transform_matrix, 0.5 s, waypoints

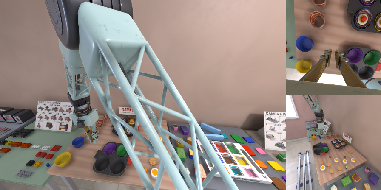R 501 625 943, 0 -2 -100, -2 -100 2, 16. Base. Camera 71 221 1528, 89 11 -44, 12 -99 0
matrix: 1.000 -0.017 -0.004 0.501 -0.017 -1.000 -0.022 0.625 -0.004 0.022 -1.000 0.943; gripper: 0.016
base: 0.000 0.000 0.000

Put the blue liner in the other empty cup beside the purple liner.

matrix: 1.000 0.001 0.001 0.514 0.001 -1.000 0.001 0.741 0.001 -0.001 -1.000 0.928
